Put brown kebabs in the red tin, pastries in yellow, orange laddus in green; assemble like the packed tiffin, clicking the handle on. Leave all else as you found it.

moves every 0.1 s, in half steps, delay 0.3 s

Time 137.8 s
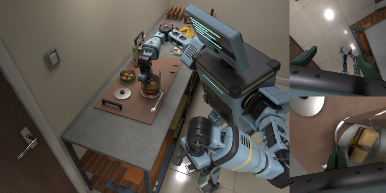C544 R488745531500600501553499585003e527677596 L531684346500600500460500591110e599664334

R500510500
R500506500500500500512
hold
hold
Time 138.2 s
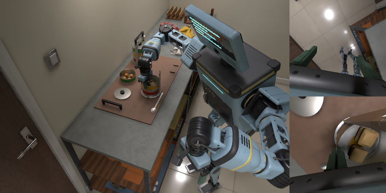C544 R488748531500600501553499585003e527677596 L531684346500600500460500591110e599664334

hold
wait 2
R500474500
R498448500
R488436502
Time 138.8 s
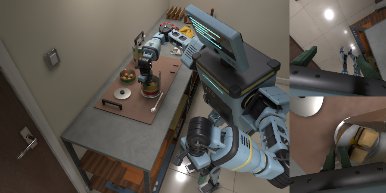C544 R488748531500600500553499585015e527677596 L531685346500600500460500591110e599664334

R473438508
R447454517
R424474526e478484485
R409488534e472484480
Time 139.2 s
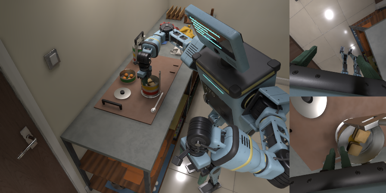C544 R486737531500600500553500585015e528676597 L531684346500600500460500591110e599664334

R408496540500498500500e471486478
R413500549e476488481
R421502562e482494485
R429500575
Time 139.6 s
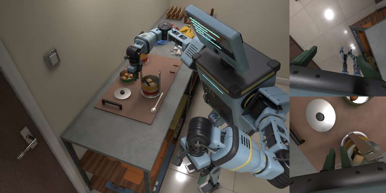C544 R469732537501600500552499585015e524673593 L531684346500600500460500591110e599664334

R441502581
R453512581
R462526576
R470546563
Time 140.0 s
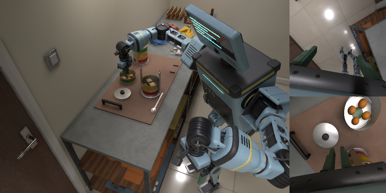C544 R452732552501600500552500585015e519671590 L531685346500600500460500591110e599663334

R478560545502498502500
R486566526
R494560511
R497536504
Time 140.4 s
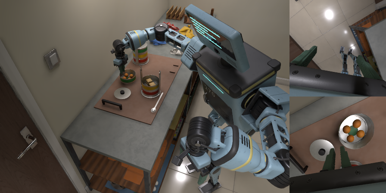C544 R444739566501600500552500586015e518672588 L531684346500600500460500591110e599663334

hold
hold
hold
R502518500
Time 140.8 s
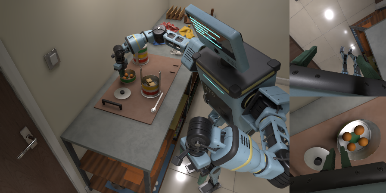C544 R442750569500600500551500586015e515674587 L531684346500600500460500591110e599663334

R502538500
R502544500
R500540500
R500534500
R500526500
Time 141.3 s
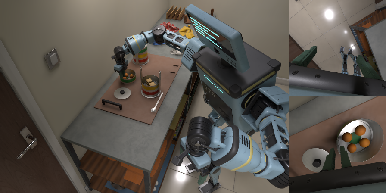C544 R443753569500600500551500586015e515675586 L531684346500600500460500591110e599663334

R500516498e493498493
R500508500e493492493
hold
hold
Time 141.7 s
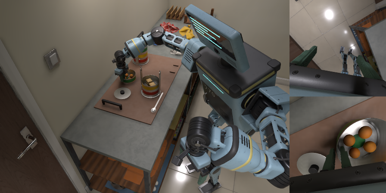C544 R443761569500600500551500586015e513677584 L531684346500600500460500591110e599663334

hold
R500500500500500500485
hold
hold
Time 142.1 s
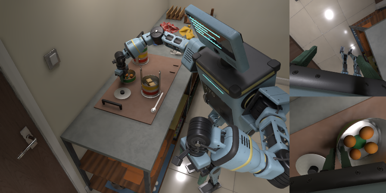C544 R443762569500600500551500586015e512676583 L531684346500600500460500591110e599664334

hold
hold
hold
hold
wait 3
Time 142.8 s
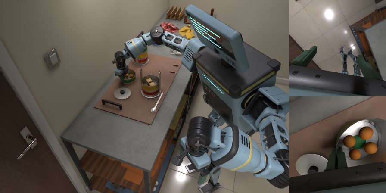C544 R443762569500600500551500586003e512676584 L531684346500600500460500591110e599664334

R500472500
R500440498
R503412496
R504396497
R507392493
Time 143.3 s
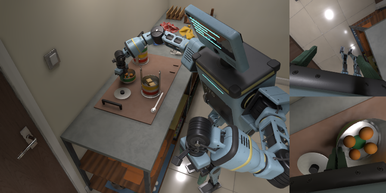C544 R443758569500600500551500586003e513675584 L531685346500600500460500591110e599664334

R511394489
R518398484500502498500
R525402479
R532408472e517492512
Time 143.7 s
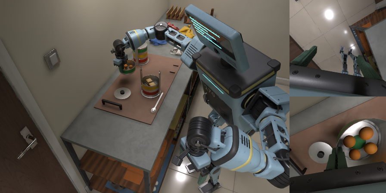C544 R444736568499600500551500586003e518669588 L531684346500600500460500591110e599664334

R539416465
R548432458
R553446453
R562462446
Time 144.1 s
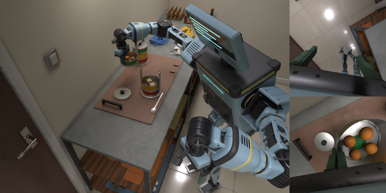C544 R450715563500600500552500585003e522666591 L531684346500600500460500591110e599663334

R568476440
R575486435498500500500
R580492430
R580496428
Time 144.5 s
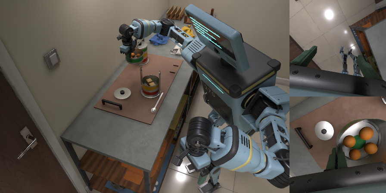C544 R463704552500600500552500585003e526666594 L531685346500600500460500591110e599663334

R578500430
R562510444
R543518463
R523514481
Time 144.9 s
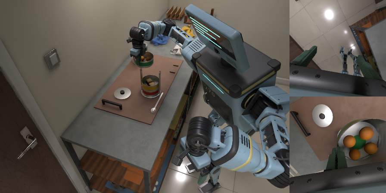C544 R480703537499600500552501585003e528667596 L531684346500600500460500591110e599663334

hold
hold
hold
hold
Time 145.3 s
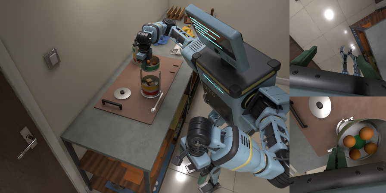C544 R488705531499600500552501585003e528666596 L531684346500600500460500591110e599663334

R500526500502500498500
R500556502504500499500
R500576502
R500580500
R500574500
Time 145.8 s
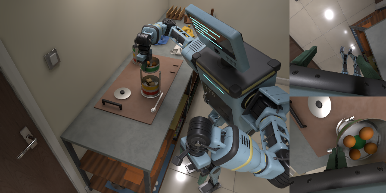C544 R488710531500600500552500585003e528667596 L531684346500600500460500591110e599663334

R500562500
R500548500e496516501
R502534500
R502516500
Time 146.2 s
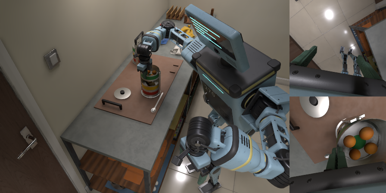C544 R488727531500600501552499585003e528671596 L531684346500600500460500591110e599663334

R500502500
hold
hold
R502502502502500498500
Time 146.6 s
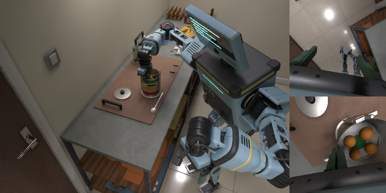C544 R488733531500600501552499585003e528674597 L531684346500600500460500591110e599664334

R502508502
R502512502
R500512502
R500508500
R500506500500500500512
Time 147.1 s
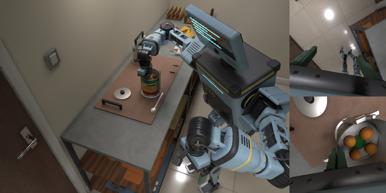C544 R488734531501600501552498585003e528674596 L531684346500600500460500591110e599664334

hold
hold
hold
hold
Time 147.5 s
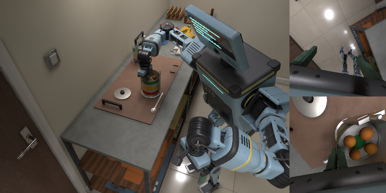C544 R488736531500600501552499585011e528674597 L531684346500600500460500591110e599664334

hold
R500474500
R498450500
R486448502
R467462506500500500539
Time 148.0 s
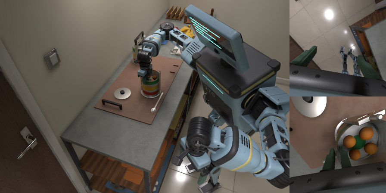C544 R488736531501600502552498585015e528674597 L531685346500600500460500591110e599664334

R436478512
R411490516
R401498519
R401504519
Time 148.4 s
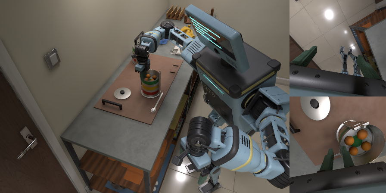C544 R483726532500600501552499585031e527671596 L531684346500600500460500591110e599664334

R405516520e457486458
R411532518500498502500e457498458
R427550515
R442560510
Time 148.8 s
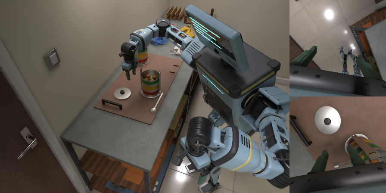C544 R461726536501600501552499585054e519663588 L531684346500600500460500591110e599664334

R459576509
R471584506
R483580504
R494566501
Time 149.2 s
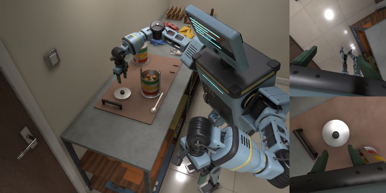C544 R446737538501600500551499586054e511664579 L531684346500600500460500591110e599664334

R500538500
hold
hold
hold
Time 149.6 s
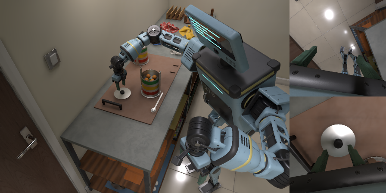C544 R443753539501600500552499586054e506668574 L531684346500600500460500591110e599664334

R500518502
R497536504
R500542502
R500538500
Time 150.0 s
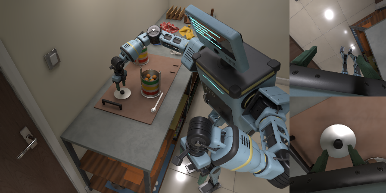C544 R443754539500600500552500586054e505669574 L531684346500600500460500591110e599664334

R500532500
R500524500
R500516500
R498508500
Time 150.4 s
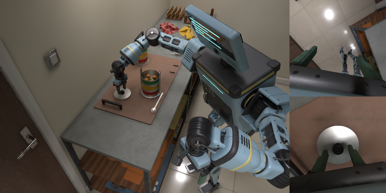C544 R443762539500600500552500586054e504672572 L531685346500600500460500591110e599664334

hold
hold
R500500500500500500472
hold
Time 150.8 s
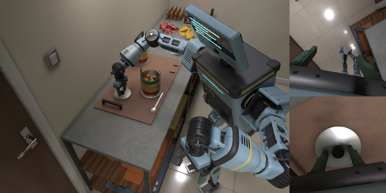C544 R443765539500600500552500586054e503673571 L531684346500600500460500591110e599664334

hold
hold
hold
hold
R500474500498496500495e510496513
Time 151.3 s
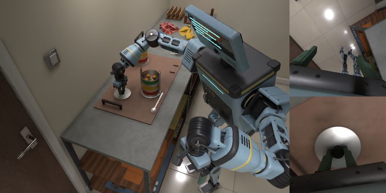C544 R443765539500600500552500586031e503673571 L531684346500600500460500591110e599664334

R502444500498490500500
R502418500500480500500
R506408499500472500500
R506400499500470500500
R512400502500468500500
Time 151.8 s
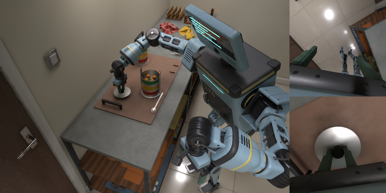C544 R443759539500600499548500587030e505672573 L531684346500600500460500591110e599663334

R518400502500468500500e525480525
R524404503500468498500
R534408502500468498500
R542414502500470500500
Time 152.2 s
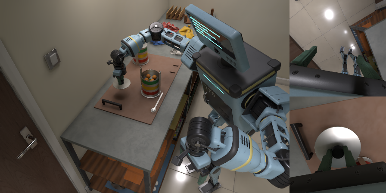C544 R444738539500600500527501596030e510664578 L531685346500600500460500591110e599663334

R554426503500472500500
R564440504500472500500
R574456506500472498500
R584470505500470498500
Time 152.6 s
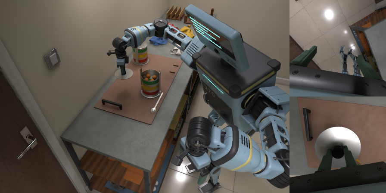C544 R452718540500600500503500600030e516661584 L531684346500600500460500591110e599663334

R592482506500470498500
R600492507500468498500
R602498507500468500500
R596502507500470500500
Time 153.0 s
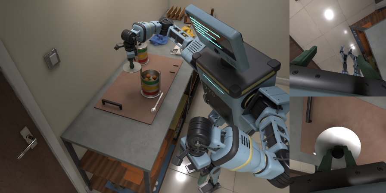C544 R468707541499600500481500598030e525665593 L531685346500600500460500591110e599663334

R574510504498476498500
R550518503498484498500
R526514501500492498500
R508506499
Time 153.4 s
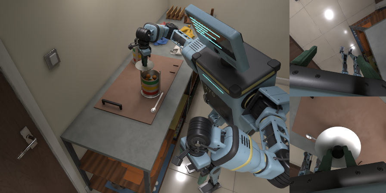C544 R489706544499600500458499591030e535679601 L531684346500600500460500591110e599664334

hold
hold
R498524500
R498548498502500500500
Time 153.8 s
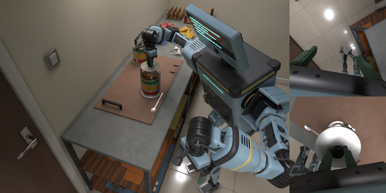C544 R496708544500600500451500587030e537685602 L531684346500600500460500591110e599663334

R500556498
R500552498e513512506
R500542500
R500530500
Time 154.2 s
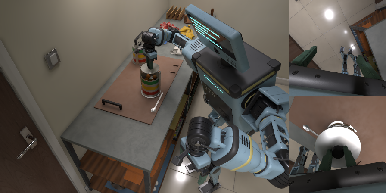C544 R496714544500600501451499587030e538686602 L531684346500600500460500591110e599663334

R500514500
R500504500
hold
hold
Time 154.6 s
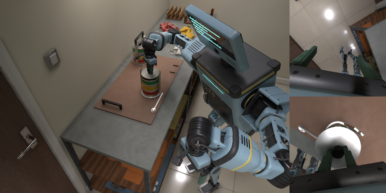C544 R496723544500600501451499587030e541689603 L531684346500600500460500591110e599664334

R500504500502500500500
R500508502
R500512502
R500514500
R500514500
